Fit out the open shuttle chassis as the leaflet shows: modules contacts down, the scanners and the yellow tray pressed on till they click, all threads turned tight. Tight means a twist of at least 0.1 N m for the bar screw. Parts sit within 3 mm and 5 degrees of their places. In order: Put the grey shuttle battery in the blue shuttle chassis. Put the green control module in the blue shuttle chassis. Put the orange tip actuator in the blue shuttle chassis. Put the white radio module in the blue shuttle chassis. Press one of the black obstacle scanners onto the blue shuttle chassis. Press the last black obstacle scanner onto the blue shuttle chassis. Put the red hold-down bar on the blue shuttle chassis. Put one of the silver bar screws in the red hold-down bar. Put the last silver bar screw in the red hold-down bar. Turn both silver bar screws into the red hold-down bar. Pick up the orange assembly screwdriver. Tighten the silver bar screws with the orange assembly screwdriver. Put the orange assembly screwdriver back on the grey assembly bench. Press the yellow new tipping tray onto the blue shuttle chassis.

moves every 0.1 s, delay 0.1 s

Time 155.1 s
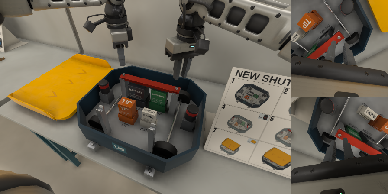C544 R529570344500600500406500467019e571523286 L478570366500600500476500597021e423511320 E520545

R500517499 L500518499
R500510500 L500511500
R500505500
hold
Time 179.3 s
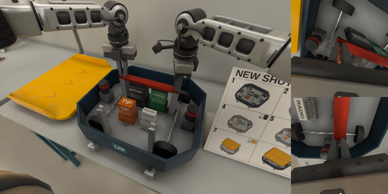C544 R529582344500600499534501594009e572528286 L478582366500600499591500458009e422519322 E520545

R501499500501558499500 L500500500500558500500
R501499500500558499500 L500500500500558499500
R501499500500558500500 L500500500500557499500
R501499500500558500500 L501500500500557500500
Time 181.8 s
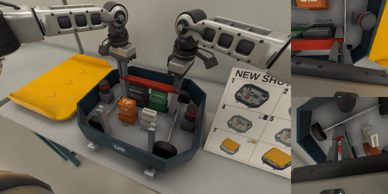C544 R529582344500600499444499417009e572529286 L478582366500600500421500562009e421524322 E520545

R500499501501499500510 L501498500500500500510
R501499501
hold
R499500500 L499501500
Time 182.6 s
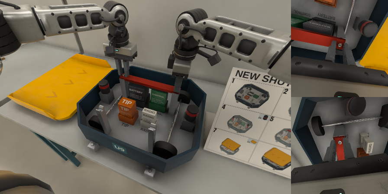C544 R530581344499600500489500401019e572529286 L478582366500600500402500519019e421523322 E520545

R500500500500443500500 L500500500500443500500
R500500500500443500500 L500499500500443500500
R500500500500442500500 L500500500500442500500
R500500500500442500500 L500500500500442500500
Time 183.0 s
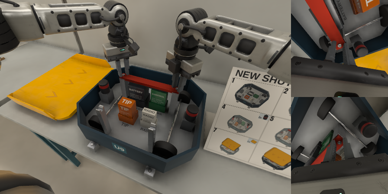C544 R529581344500600500561500421019e572529286 L478581366500600500416500445019e421522322 E520545

R500500500500443500500 L500500500500443500500e501496500
R500500500500443501500 L500500500500443500500
R500500500500442501500 L500500500500442500500
R500500500500442500500 L500500500500442500500
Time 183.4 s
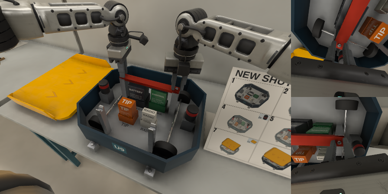C544 R529581344500600499600500508019e572529286 L478581366500600500500500400019e422521322 E520545

R500500500501443500500 L500500500500443500500e501496500
R500500500500443500500 L500500500500443500500
R500500500500442500500 L500500500500442500500
R499500500500442500500 L500500500500442500500
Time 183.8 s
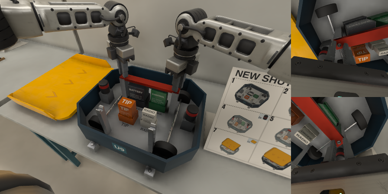C544 R530581344501600500566500575019e572529286 L478582366500600499569500428019e422520322 E520545

R500500500500443500500 L500499500500443500500
R500500500500443500500 L500499500500443500500e500494499
R500500500500442501500 L500500500500442500500
R500500500500442500500 L500500500500442500500
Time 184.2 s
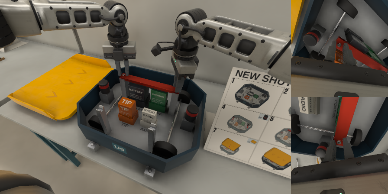C544 R529582344500600501473499596019e572529286 L478581366501600500598499519019e422519322 E520545

R500500500500443500500 L500500500500443501500
R500500500500443500500 L500500500500443501500
R501500500500443500500 L500500500500443500500e502495500
R500500500500442500500 L500500500500442500500
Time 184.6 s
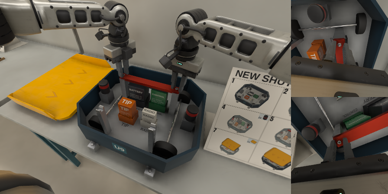C544 R529582344500600501409499541019e573529286 L478581366500600500548500587019e422517322 E520545

R500500500500442500500 L500500500500442500500
R500500500500443500500 L500500500500443500500
R500500500500456500500 L500500500500456500500
R500500500500479500500 L500500500500479500500
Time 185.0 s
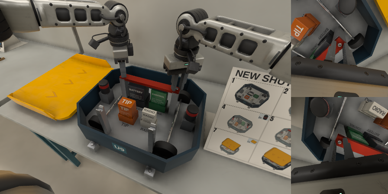C544 R529581344499600501407500463019e573529286 L478581366500600500471500596019e422516322 E520545

hold
hold
R500500500500500499500 L500500500500500500500
hold
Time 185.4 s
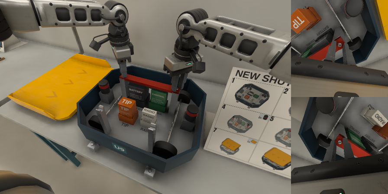C544 R529581344500600501409500459019e572529286 L478581366500600500466500594019e422516322 E520545

R500500500500500500481 L500500500500500500481
L500501500
R501500500500514500500 L500501499500513500500
R501500500500537500500 L500501499500537500500
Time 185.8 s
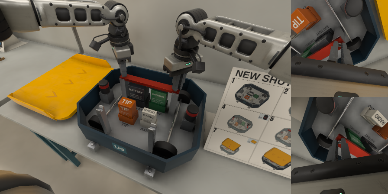C544 R529581344500600500406500467010e572529286 L478581366500600500474500596010e422516322 E520545

R501500500500552499500 L500501499499552500500e500501500
R501500500500557499500 L500501500499557500500
R500500500500557500500 L500501500500558500500
R500500500500557500500 L500501500500557500500
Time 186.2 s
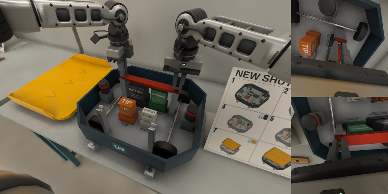C544 R529581344500600500412500547010e572529286 L478581366500600500554500584009e422517322 E520545

R500500500500558500500 L500501500500557500500
R500500500500558500500 L500501500500558500500
R500500500500557500500 L500501500500558499500e499501500
R500500500500557500500 L500501500500557499500
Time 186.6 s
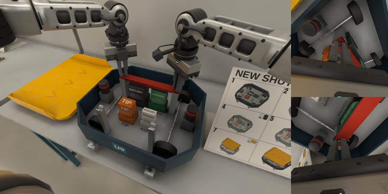C544 R529581344500600500480500598010e572529286 L478581366500600499599500512009e422519322 E520545

R500500500500558500500 L501500500500557500500
R500500500500558499500 L501500500500558500500
R500500501500557499500 L501500500500558499500
R500500501500557500500 L501500500500558499500
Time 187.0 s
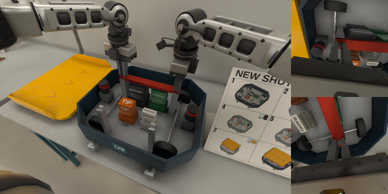C544 R529582344501600499563500578010e572529286 L478582366500600500573500431009e421520322 E520545

R500500501501558500500 L501500500500558499500e500500500
R500500501501558500500 L501500500500557500500
R500500501501557500500 L501500500500557500500
R500500501500557499500 L501500500500558500500
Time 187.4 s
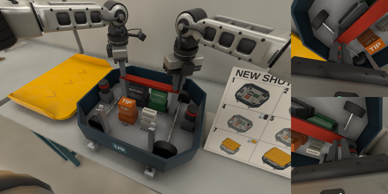C544 R529581344500600500600500501010e572528286 L478581366499600500494500400009e421521322 E520545

R500500501500558499500 L501500500500558499500
R501500501501558499500 L501500499500557499500
R501500501501558500500 L501500499500557500500e500499500
R501500501501558500500 L501500499500558500500
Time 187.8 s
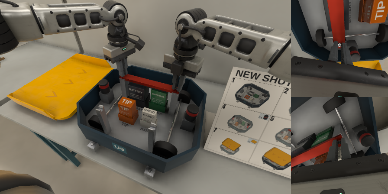C544 R529581344500600499573500431010e572528286 L478581366500600501426500433009e421522322 E520545

R501500501500557500500 L501500499499558500500
R501499501500557499500 L501500499499558500500
R501499501500558499500 L501500499500558500500
R501499501501558499500 L500500499500557500500
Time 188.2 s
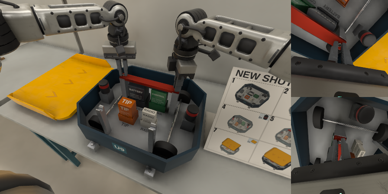C544 R529581344500600499482499402010e572528286 L478581366500600500403500526009e421523322 E520545

R501499500501544500500 L500500499500544500500e500498500
R501499500500521500500 L500500499500521501500
hold
hold
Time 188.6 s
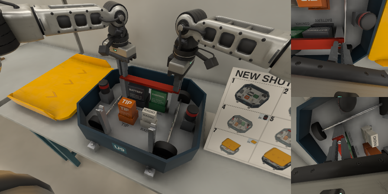C544 R529582344500600500445500417010e572528286 L478582366500600501421500562009e421523322 E520545

R501499500500500500510 L500500499499500500510
hold
hold
hold
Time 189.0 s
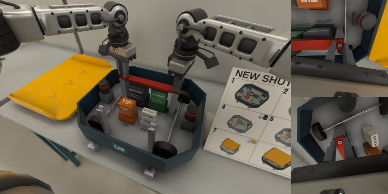C544 R530581344500600500445500417020e572528286 L478582366500600500421500562019e421523322 E520545

R500501500500496500500 L500500500500495500500
R500501500500476500500 L500500500500475500500
R500501500500454500500 L500500500500454500500
R500500500500444500500 L500500500500444500500
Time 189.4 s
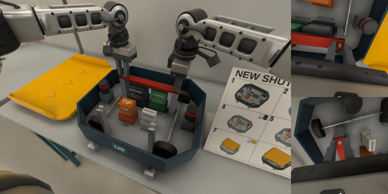C544 R530582344500600500478500402020e572528286 L478582366500600500404500529019e421523322 E520545

R500500500500442500500 L500500500500443500500
R500500500500442500500 L499500500500443500500
R500500500500443500500 L499500500500442500500e501494500
R500500500500443500500 L500500500500442500500
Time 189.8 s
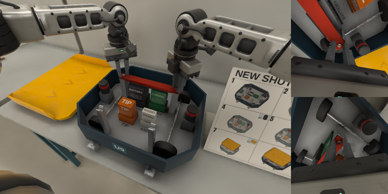C544 R530582344500600500561500421020e572528286 L478582366500600500416500445019e421522322 E520545

R500500500500442500500 L501500500500443500500
R500500500500442500500 L500500500500443500500
R500500500500443500500 L500500500500442500500
R500500500500443500500 L500500500500442500500
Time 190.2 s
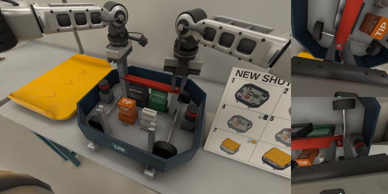C544 R530582344501600500600499497020e572528286 L478582366500600500489500401019e421521322 E520545

R500500500499442500500 L500500500500443500500
R500500500499442500500 L500500500500443500500e501495500
R500500500500443501500 L500500500500442500500
R500500500500443501500 L500500500500442500500
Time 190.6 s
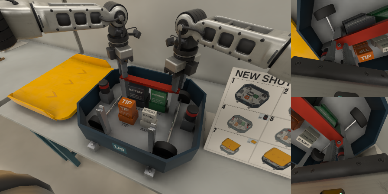C544 R530582344500600500566500575020e572528286 L478582366500600500570500428019e421520322 E520545

R500500500500443500500 L500500500500443500500
R500500500500442500500 L500500500500443500500
R500500500500442500500 L500500500500443500500e502495500
R500500500500443500500 L501500500500442500500
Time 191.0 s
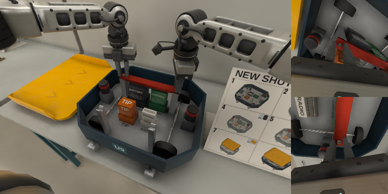C544 R530582344500600500484500599020e572529286 L478582366500600500600500508019e422519322 E520545

R500499500500447500500 L500499500500446500500
R500499500500467500500 L500500500499467500500
R500500500500488500500 L500500500500489500500
hold
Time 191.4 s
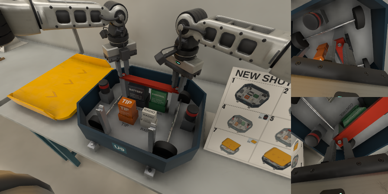C544 R530581344500600501438500578020e572528286 L478582366500600500583500556019e422518322 E520545

L499500500500500500500
hold
L500500500
hold
L501501500
hold
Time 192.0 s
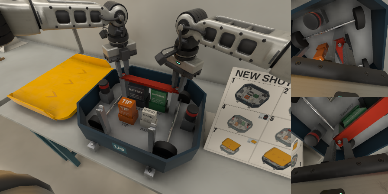C544 R530581344500600501438500578020e572528286 L478582366500600500583500556019e422518322 E520545

hold
hold
R500500500500500500480 L499499500500500500481
R500500500500504500500 L499499500500504500500
R500500500500525500500 L500500500500525500500
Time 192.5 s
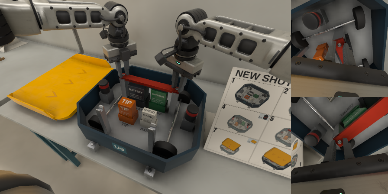C544 R530581344500600501438500579010e572528286 L478582366500600500583500555010e422518322 E520545

R500500500500546500500 L500500500500546500500
R500500500500555500500 L500500500500555500500e500500500
R500500500500558500500 L500500500500557500500
R500500500500558500500 L500500500500558500500
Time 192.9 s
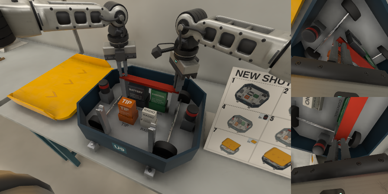C544 R530582344500600500502500600009e572528286 L478582366500600500600500491009e422519322 E520545

R500500501500557500500 L500500500500558500500
R500500501500557500500 L500499500500558500500
R500500501501558499500 L501499500500557500500
R500500501501558499500 L501499500500557500500e500500500
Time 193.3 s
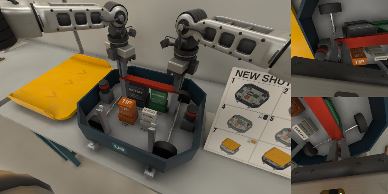C544 R530582344500600499578500562009e572528286 L478582366500600500556500417009e421521322 E520545

R500500501501558500500 L501499500500558499500
R500500501501558500500 L501499500500558499500
R500500501500557500500 L501499499500558500500
R501500502500557500500 L501499499500558500500
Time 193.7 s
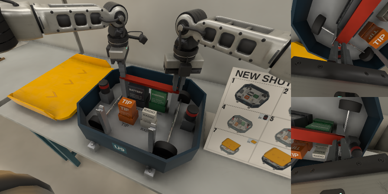C544 R529582344500600500598500479009e572528286 L478582366500600500472500404009e421522322 E520545

R501500501501558499500 L501499499499557500500e501498500
R501500501501558499500 L501499499499557500500
R501500501500558500500 L501499499500558500500
R501500501500558500500e499503501 L500499499500558500500
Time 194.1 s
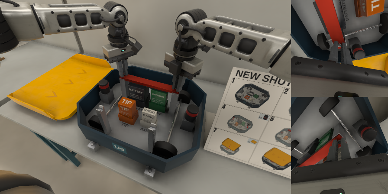C544 R529582344500600500556500417009e572528286 L478582366500600500413500450009e421522322 E520545

R501500500500558499500 L500499500500558500500
R500500500500558500500 L500499500500558500500
R500500501500554500500 L500499500500554500500
R500500501500534500500 L500499500500533500500e500498500
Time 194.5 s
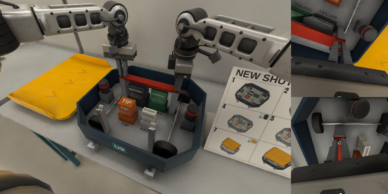C544 R529581344500600500472500404009e572528286 L478582366500600500407500535009e421523322 E520545

L501500501500512500500
R501500501501502500500
hold
hold
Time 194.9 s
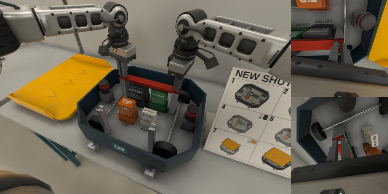C544 R529582344500600500445500417009e572528286 L478582366500600500421500562009e421523322 E520545

R501500500500500500513 L501500500500500500513
hold
hold
R499500500
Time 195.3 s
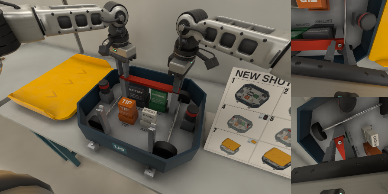C544 R530582344500600500444500417022e573528286 L478582366500600500421500562022e421523322 E520545

R499499500 L499499500
R500492500 L499492500
R502484497 L500484500500498500500
R511482484500499501500 L502476499500488501500
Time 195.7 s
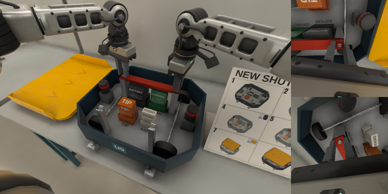C544 R530579344500600500444500417022e573526285 L478579366500600500421500562022e421522322 E520545

R522486471499499502500 L503471497500478503500
R529494462499499503500 L505472496500471505500
R531500457499498504517 L505476496499467505530
R532504456499498504500 L504478496498465505500
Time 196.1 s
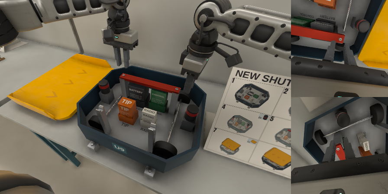C544 R539574331496600500446498416022e593526276 L480568365495600499405495530022e425516323 E520545

R532506456499498504500 L505477495497465505500e515485501
R532507455498498503500 L506478494497465505500
R532509455498498503500 L506478494497465504500
R532511456498498504500 L506478495496465503500
